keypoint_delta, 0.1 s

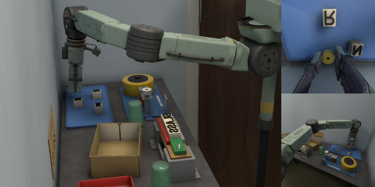R -251 591 1532, -10 99 -2, 13 0 -99, 25. Base. Camera 649, -1 38 92, 100 4 0

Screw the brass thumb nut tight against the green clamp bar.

R500480500501501492499501508 B500500500
